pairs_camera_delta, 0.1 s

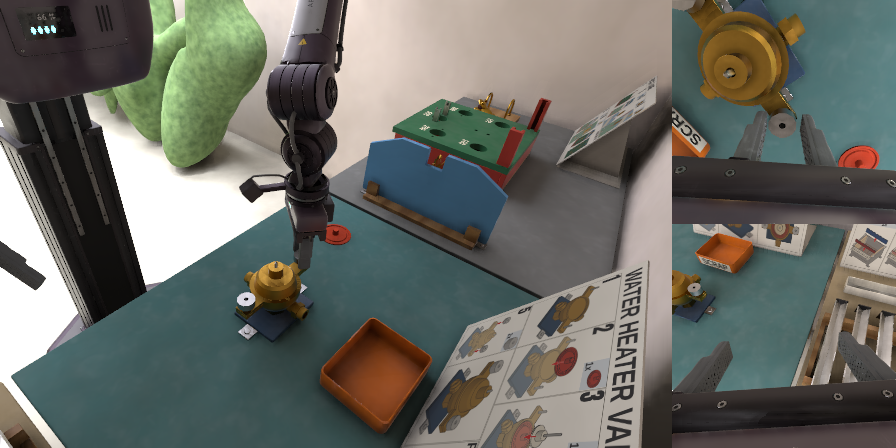R -364 95 394, 70 66 26, -20 54 -82, 110. L -61 52 677, -11 79 61, -26 -61 75, 34. Base. Camera 548, 11 -79 -61

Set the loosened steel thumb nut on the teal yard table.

R: position x=+0 y=+0 z=+0 rotation rx=-0.1 ry=+0.0 rz=+0.0 | L: position x=+0 y=+1 z=+0 rotation rx=+0.1 ry=+0.0 rz=+0.0 grip=-34 | base forward=+0 left=+0 turn_left=+0.0
